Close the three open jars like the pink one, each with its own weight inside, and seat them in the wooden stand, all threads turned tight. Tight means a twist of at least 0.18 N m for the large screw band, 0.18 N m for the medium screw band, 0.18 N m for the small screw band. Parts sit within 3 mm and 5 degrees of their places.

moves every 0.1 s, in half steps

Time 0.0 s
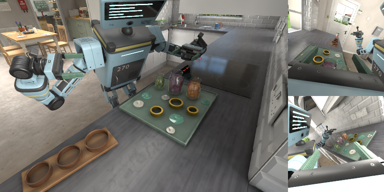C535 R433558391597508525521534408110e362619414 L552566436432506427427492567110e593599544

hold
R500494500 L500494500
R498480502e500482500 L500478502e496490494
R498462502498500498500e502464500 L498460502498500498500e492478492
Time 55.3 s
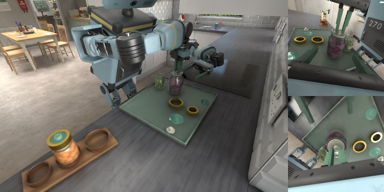C535 R546588429500600500542500409014e487539380 L567594438411526461460500592110e585583531

R500522500
R500516500
hold
R500502500
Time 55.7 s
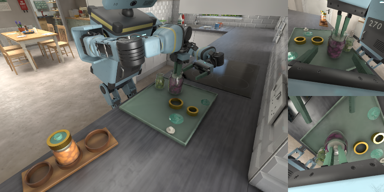C535 R546591429500600500542500409014e487541380 L567594438411526461460500592110e585583531

hold
hold
R500502500500500500510
R500502500500500500506
hold
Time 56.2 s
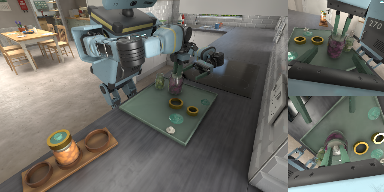C535 R546591429500600500542500409020e487541380 L567594438411525461460500592110e585583531

hold
R500488500
R500468500
R496460490502504498500
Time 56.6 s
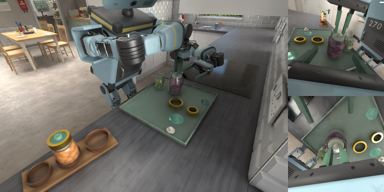C535 R546587429500600500542500409020e487539380 L567594438411525461460500592110e585583531

R491466470504510494500
R485476443504518490500
R478488423505524484500
R476498411505528482500
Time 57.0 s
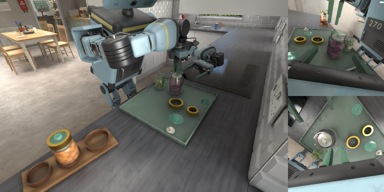C535 R542583415510599503528500404020e476538371 L567594438411525461460500592110e585583531

R474502407505530482500
R476500407505530482500
R476502409503530480500
R478508411501528480500e411512468
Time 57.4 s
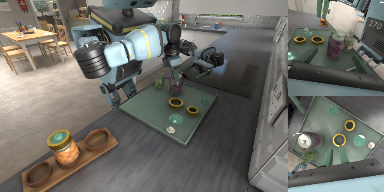C535 R537583395525597502505500400020e457542361 L567594438411525461460500592110e585583531

R478520415499528482500
R482536423499530482500
R485550431499530480500
R485562437497530482500
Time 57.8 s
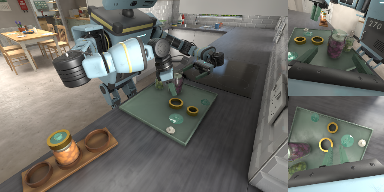C535 R532592378539592494483500401020e440548357 L567594438411526461460500592110e586583531

R487568443495528482500
R490562453495524484500
R492548466497518488500
R495530478498512494500
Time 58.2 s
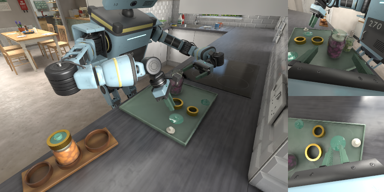C535 R530604369546587484467500405020e431555357 L567594438411526461460500592110e585584531

hold
R500502498
hold
hold
R510514496500500500522
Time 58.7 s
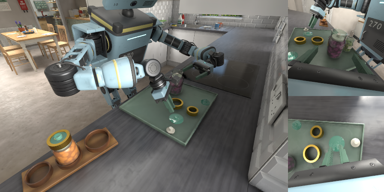C535 R530605368546587483466500406020e430556357 L567594438411526461460500592110e585584531

R520530491
R524536491e522510501
R524532491e522508503
R520526493e518508503
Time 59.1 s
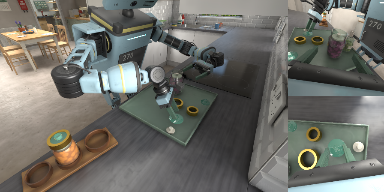C535 R535612366546587483466500406042e434558357 L567594438411525461460500592110e585584531

R514520495
R508512496
R504502498
hold
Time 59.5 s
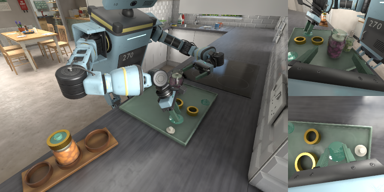C535 R537615366546587483466500406042e437559357 L567594438411525461460500592110e585583531

hold
R498500500500500500494
hold
R500500500500500500494
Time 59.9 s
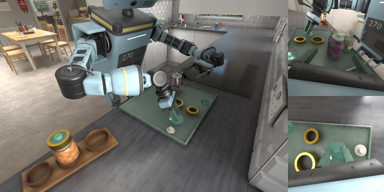C535 R537615366546587483466500406031e436559357 L567594438411525461460500592110e585583531

hold
R500500502500500500494
hold
R500500500500500500494
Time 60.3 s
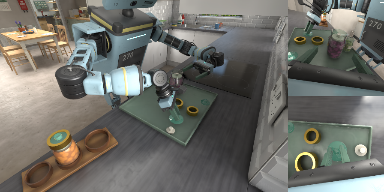C535 R537615366546587483466500406021e436559357 L567594438411525461460500592110e585583531

hold
R500500500500500500494
hold
R500488500
R500466502
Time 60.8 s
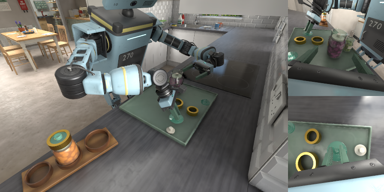C535 R537613366546587483466500406020e436559357 L567594438411525461460500592110e585583531

R501440514500492500500
R501418530500480500500
R500408542500472500500
R500404546500470498500
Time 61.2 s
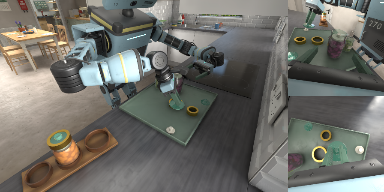C535 R537597371548587489478500402020e436553357 L567594438411525461460500592110e585583531

R502410554500468500500e506458498
R501420566500466500500
R500440584500464500500
R501462598500466500500
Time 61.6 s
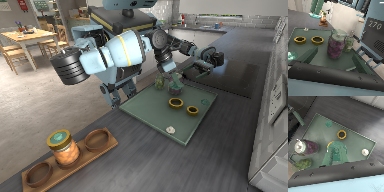C535 R537579389549587503507500400020e439545357 L567594438411525461460500592110e586584531

R501482604500468500500
R501492606500468500500
R499498604500470500500e546492510
R499500602502470500500e547490512
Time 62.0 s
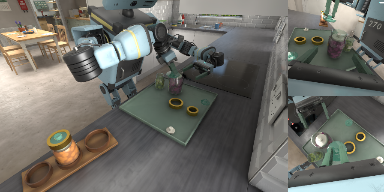C535 R538578412547587514530500405020e449543359 L567594438411526461460500592110e586584531

R500500588502474500500
R499502564500482500500
R498498538500490500500
R499500516
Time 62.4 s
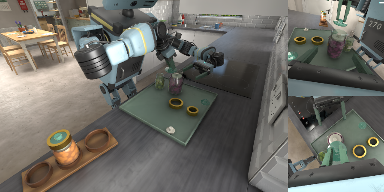C535 R538578425545587520541500409020e457543361 L567594438411525461460500592110e586584531

hold
hold
hold
R514502507
R527506513
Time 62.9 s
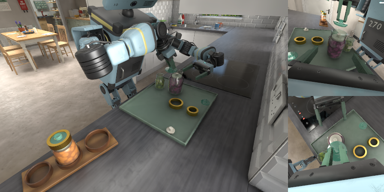C535 R538578425545587520541500409020e459543362 L567594438411526461460500592110e586584531

R535508516
R537508518
R531506517
R525506513
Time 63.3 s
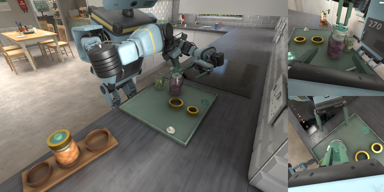C535 R546580429545587520541500409020e466543365 L567594438411526461460500592110e586584531

R516512507
R504516502
R500514498
R500508498
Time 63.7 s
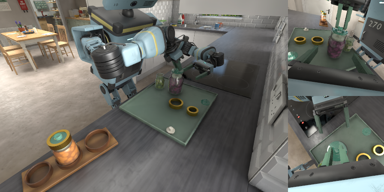C535 R548583430545587520541500409020e468545366 L567594438411525461460500592110e586584531

R500504500
hold
hold
hold
R500500500500500500540
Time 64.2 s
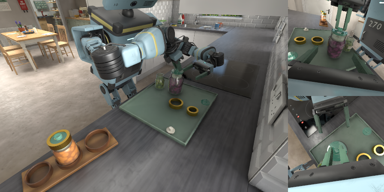C535 R548583430545587520541500409020e468545366 L567594438411525461460500592110e586584531

R500500500500500500540
R500500500500500500540
R500500500500500500540
R500500500500500500535
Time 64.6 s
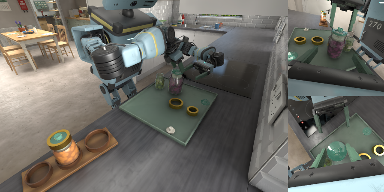C535 R548583430545587520541500409062e468545366 L567594438411525461460500592110e586584531

hold
hold
hold
R500488500
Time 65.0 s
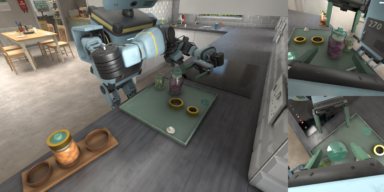C535 R548583430545587520541500409090e468545366 L567594438411525461460500592110e586584531

R498468498
R497462482498492502500
R492474458496482510500
R487490437491474516500
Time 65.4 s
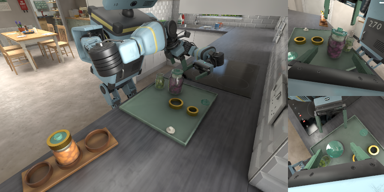C535 R547577425541589522547500412090e466542365 L567594438411525461460500592110e586584531

R485498427489470516500
R485504425489470516500e484492493
R487510429487470515500e492490498
R489522437485470515500
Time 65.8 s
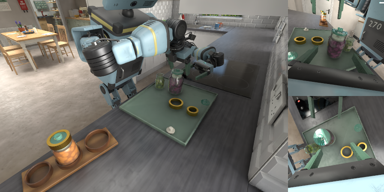C535 R544578409524595521566500425090e463541364 L567594438411526461460500592110e586584531

R490538448485470515500
R490554457483470513500
R492566466481470511500
R493572472481470511500
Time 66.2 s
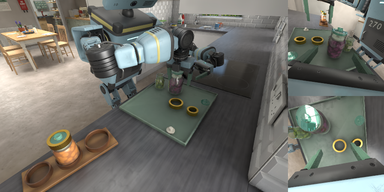C535 R542589399510599513581500442090e465544364 L567594438411526461460500592110e585584531

R495576474481470511500
R497568476484474509500
R497556480486478505500
R497536486490486504500
